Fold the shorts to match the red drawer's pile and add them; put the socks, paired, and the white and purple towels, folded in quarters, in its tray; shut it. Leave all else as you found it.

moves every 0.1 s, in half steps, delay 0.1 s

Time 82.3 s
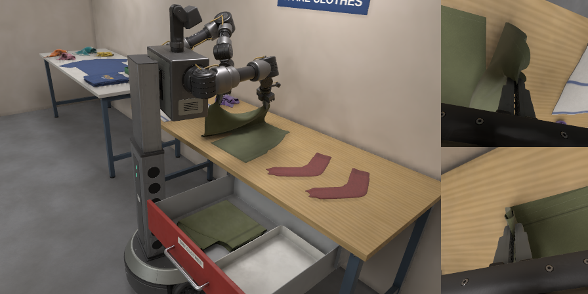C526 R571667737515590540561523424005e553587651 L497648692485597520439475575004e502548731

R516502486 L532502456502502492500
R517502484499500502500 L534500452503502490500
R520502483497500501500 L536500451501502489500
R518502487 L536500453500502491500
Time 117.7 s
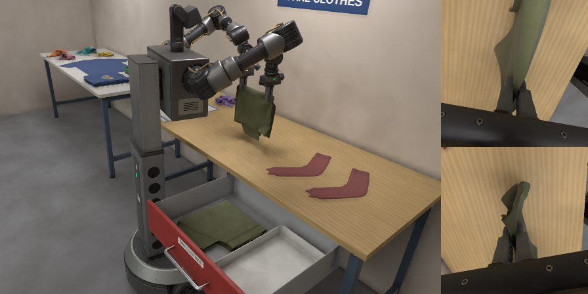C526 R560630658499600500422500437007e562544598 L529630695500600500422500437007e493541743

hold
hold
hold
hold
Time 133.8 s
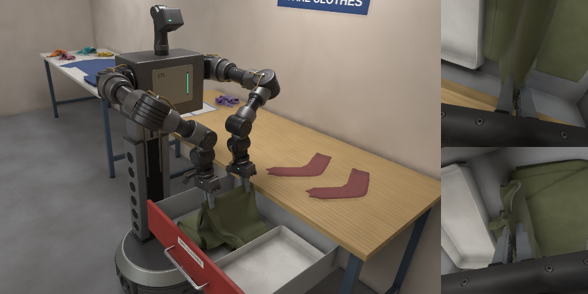C526 R493697522518597486439522576007e443592500 L530697552521597489439522577007e546592596

hold
R493504507 L494506509500500497500
R488512516500500497500 L490512516
R485516519 L486516520501500496500
R486514517500500497500 L486516520503498494500
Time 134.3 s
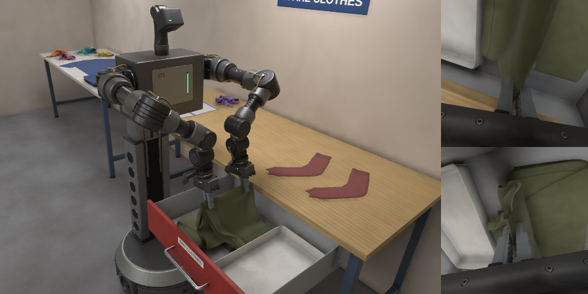C526 R492698523518597486439522576007e443593500 L529698553522597489440522576007e546593596

R486516517500500497500 L485516519501498493500
R483516517499500496500 L488516519
R486516517 L488516519501500496500
R486516517500500497500e500512500 L489518520501500496500
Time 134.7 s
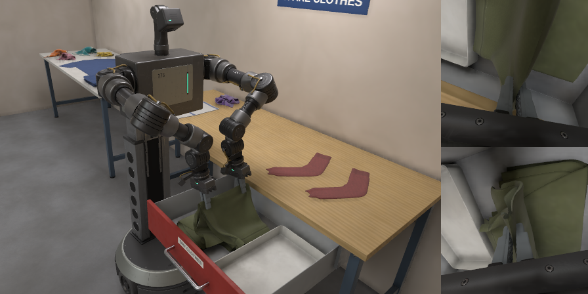C526 R489701527520597486440524576007e443596500 L526701557526596490440524576007e544596595

R486518517500500497500e500514500 L489518517500498494500
R486518517499500496500e503514503 L489518517500498494500
R486518517 L488518519
R486518517499500499500 L488518519501500496500
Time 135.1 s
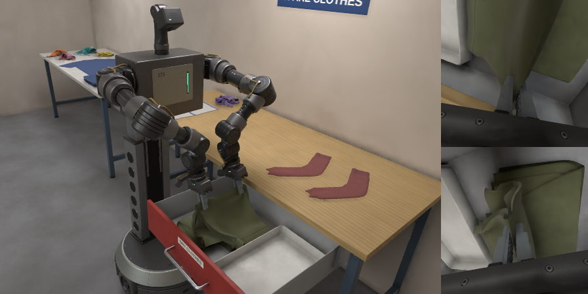C526 R486705530522596485440526576007e443599500 L524705560529595490440526576007e542599593

R488518516497498497500 L489518517500498494500
R486518514e491532497 L489518517500498494500
R485518516500500497500e486536495 L489520517500500494500
R485518516500500497500e486538497 L489520517501500493500
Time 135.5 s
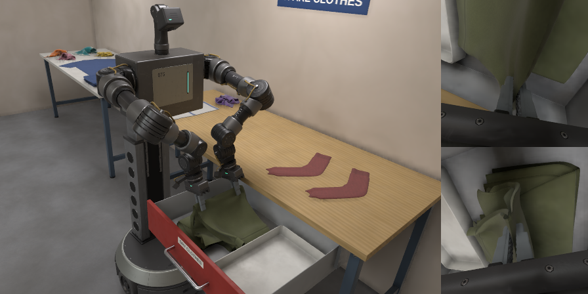C526 R484709534524596484440528575007e443604501 L521709564531595490440528575007e540603592

R488518516497500497500 L489518517
R488518516497500497500 L488518519501498496500
R486516517 L489518520
R485516516 L488516519501498496500
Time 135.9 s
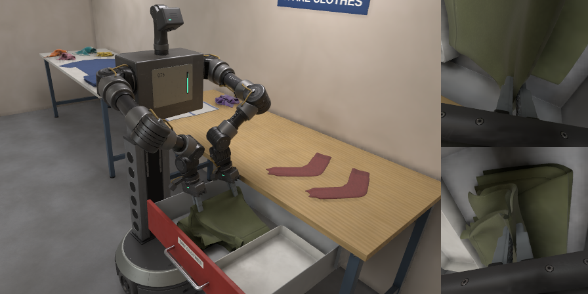C526 R481714538526595483440529575007e442612502 L518713568534593491441529575007e536608590

R485516516501500499500 L488516519
R485516516 L488516519
R485516519 L488516519503500497500
R485516519 L488518521
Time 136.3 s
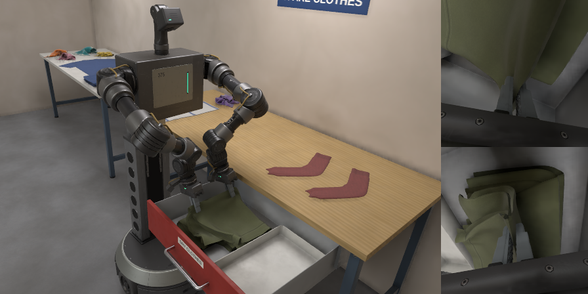C526 R478717541527595484441529575007e442615502 L516716571536593491441530575007e534611590

R485516519500500497500 L489516520e484512493
R485514516e489526500 L488514519501498499500
R489508509e487522499 L492508511
Re493510499
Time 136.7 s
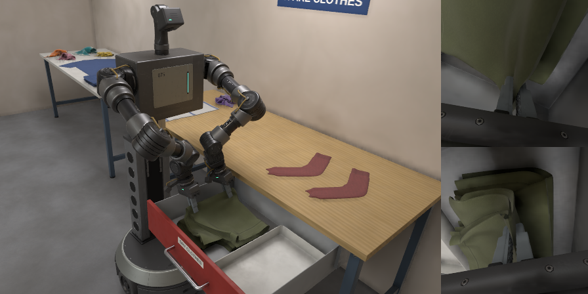C526 R476720545528595484441530575007e441620504 L513720575537593492441530575007e532614589

hold
hold
hold
L501500501
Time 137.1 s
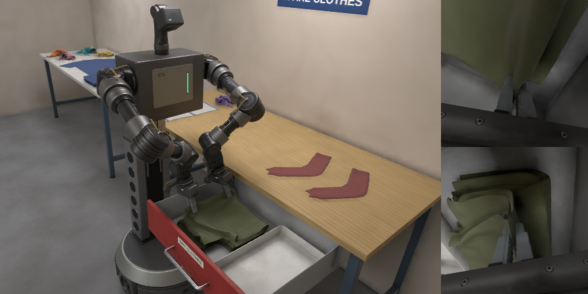C526 R475721545528595484441530575007e440621504 L513720575537593493440529575007e531615589

R496498501501500501500 L500500503501500499500
R493498507503500503500 L496500507503500500500
R492500509503500503505 L495502511506500503503
R493500507504500504500 L496500510506500503500
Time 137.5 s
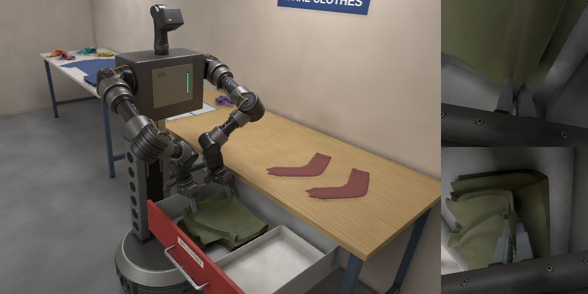C526 R475721546527595485441528575007e440621504 L512720576537593493441529575007e531615589

R494498503504500504511 L497500506506500503512
R497496503504500504500 L496498504504500504500
R497498503506498503509 L497498503504498504509
R496498504506500503500 L496498504504500504500
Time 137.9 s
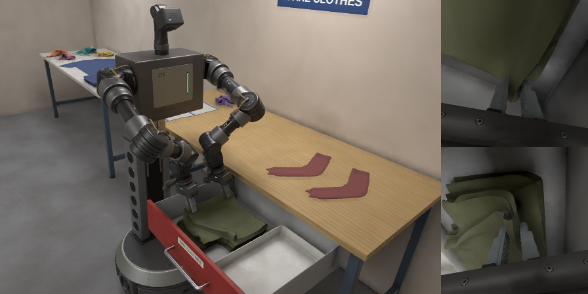C526 R473720547525596488440525576018e440621503 L511720577534594496440525576019e532615589

R493498507504500504500 L493498507506500503500
R489498514506500506500 L489498514507500504500
R485498521507500507500 L483498520507500507500
R479498527510500507500e503498503 L479498527509500508500
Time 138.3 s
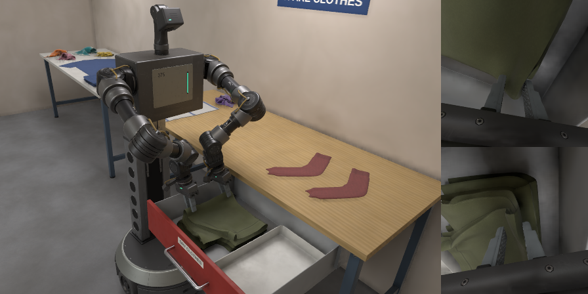C526 R472720549522597492439520577027e439621503 L510720579532595500439520577028e532614589

R479496527510500507504 L478496526509500508503
R482496522507500507500 L481496523510500507500
R486490517507500507500 L486490517507500507504
R493478510504500507500 L492480509504500507500
